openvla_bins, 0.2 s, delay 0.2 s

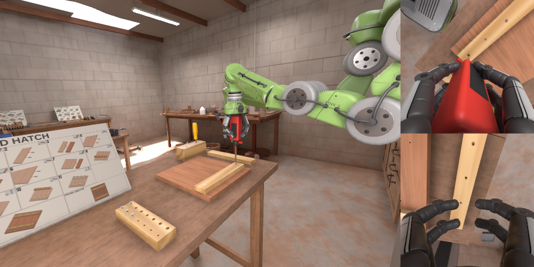R 174 32 1010, 5 98 21, 46 -21 86, 24, tips 18 -20 130, 18 20 131, -18 20 131, -18 -20 131. L 158 5 805, 7 97 24, -99 9 -5, 18, tips 21 16 144, 18 -18 145, -18 -17 145, -18 18 145. Base. Camera 364, -6 -98 -21

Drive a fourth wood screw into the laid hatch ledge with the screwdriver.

128 128 128 128 128 128 49 128 128 128 128 128 128 128 128 128 128 128 128 128 128 128 128 128 128 6 128 128 128 128 128 128 128 128 128 128 128 128 128 128 128
